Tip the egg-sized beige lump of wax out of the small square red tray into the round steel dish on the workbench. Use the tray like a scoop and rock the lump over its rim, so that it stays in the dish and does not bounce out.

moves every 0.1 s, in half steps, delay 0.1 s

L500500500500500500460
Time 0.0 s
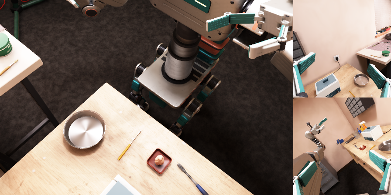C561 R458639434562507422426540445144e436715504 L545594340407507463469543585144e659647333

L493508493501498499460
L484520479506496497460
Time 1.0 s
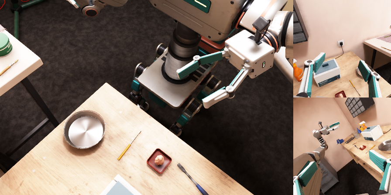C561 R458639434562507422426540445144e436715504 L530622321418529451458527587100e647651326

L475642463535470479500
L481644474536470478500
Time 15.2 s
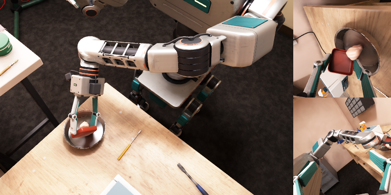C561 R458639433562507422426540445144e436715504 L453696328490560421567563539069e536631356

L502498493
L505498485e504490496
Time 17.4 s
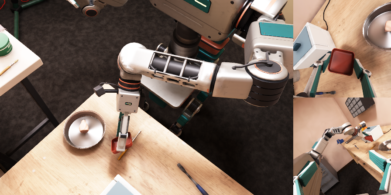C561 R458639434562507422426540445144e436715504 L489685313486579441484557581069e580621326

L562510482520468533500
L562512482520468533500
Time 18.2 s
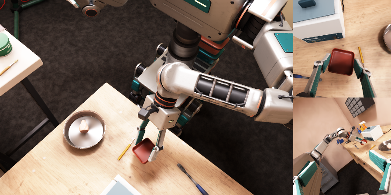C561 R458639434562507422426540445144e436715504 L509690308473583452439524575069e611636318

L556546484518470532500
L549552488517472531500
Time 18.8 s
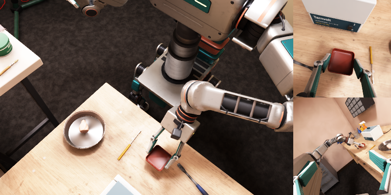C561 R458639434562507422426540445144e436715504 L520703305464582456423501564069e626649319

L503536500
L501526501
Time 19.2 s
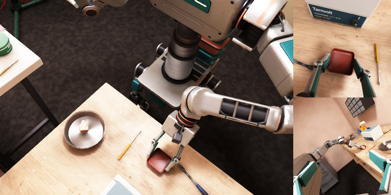C561 R458639433562507422426540445144e436715504 L520708305464582456423500563069e627651320

hold
hold
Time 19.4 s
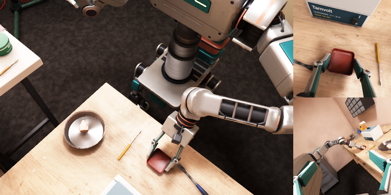C561 R458639434562507422426540445144e436715504 L520709305464582456423500563069e627652320

L500500500500500500531
hold
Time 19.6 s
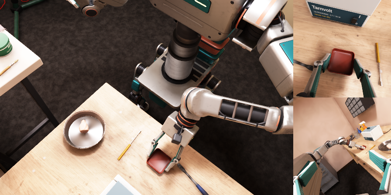C561 R458639434562507422426540445144e436715504 L520709305464582456423500563070e627652320

hold
hold
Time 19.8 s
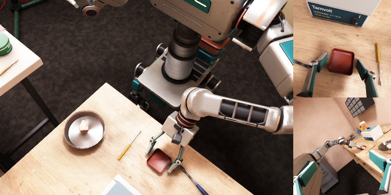C561 R458639434562507422426540445144e436715504 L520709305464582456423500563100e627652320

L501498501
L504484504
L509466510
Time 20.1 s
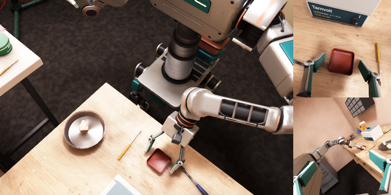C561 R458639433562507422426540445144e436715504 L520709305464582456423500563100e627651320

L517438522
L529414535
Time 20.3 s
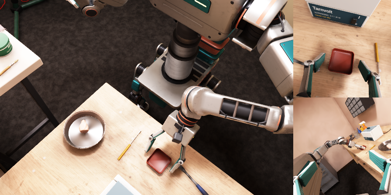C561 R458639433562507422426540445144e436715504 L521706306464582455423500563100e628650320

L540398550
L548392559
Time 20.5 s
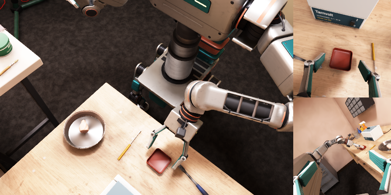C561 R458639433562507422426540445144e436715504 L523699309464582455423500563100e630646320

L552402563
L550416560
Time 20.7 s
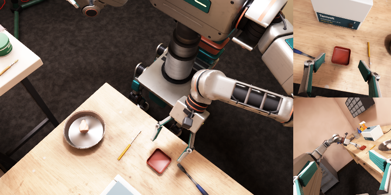C561 R458639434562507422426540445144e436715504 L527690314463582455423500563100e633642321

L542438549
L531458537
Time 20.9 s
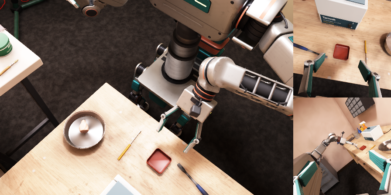C561 R458639434562507422426540445144e436715504 L531683318463582455423500563100e635639322

L520476522
hold
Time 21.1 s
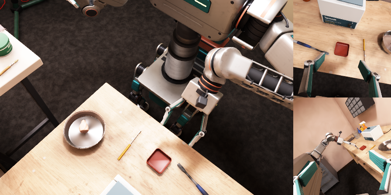C561 R458639434562507422426540445144e436715504 L534680321464582455423500563100e636638322

hold
hold
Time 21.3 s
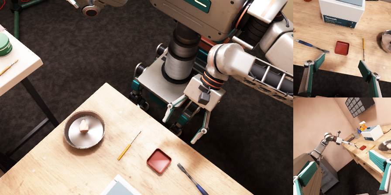C561 R458639434562507422426540445144e436715504 L534679322464582455423500563100e636638323

hold
hold
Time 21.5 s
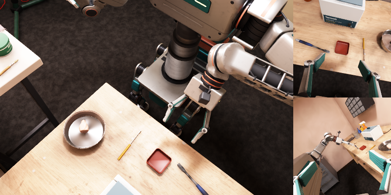C561 R458639433562507422426540445144e436715504 L535679322464582456423500563100e636638323

hold
hold
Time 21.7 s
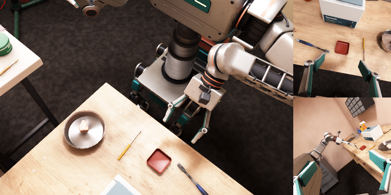C561 R458639434562507422426540445144e436715504 L535679322464582456423500563100e636638323

hold
hold
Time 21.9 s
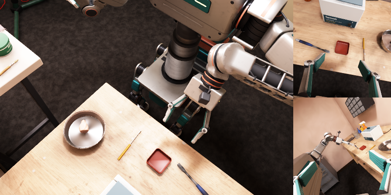C561 R458639434562507422426540445144e436715504 L535679322464582456423500563100e636638323

hold
hold
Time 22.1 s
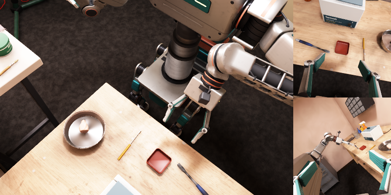C561 R458639434562507422426540445144e436715504 L535679322464582456423500563100e636638323

done
